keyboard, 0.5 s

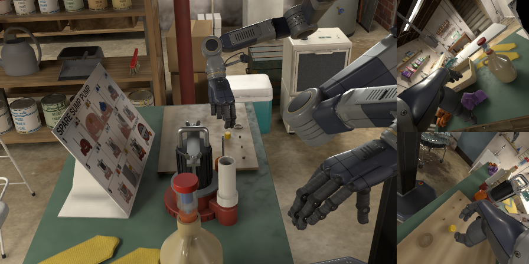R 57 717 1267, 0 100 -1, 20 -1 -98, 36, tips 15 21 125, 23 72 125, 6 73 125, -10 40 66, -21 39 60. L 180 477 535, -24 96 -13, 95 26 17, 96, tips 15 12 123, 21 -106 124, 4 -106 125, -13 -107 122, -28 -104 102. Base. Camera 789, -2 51 86, 100 5 0

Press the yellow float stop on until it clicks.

R> f9
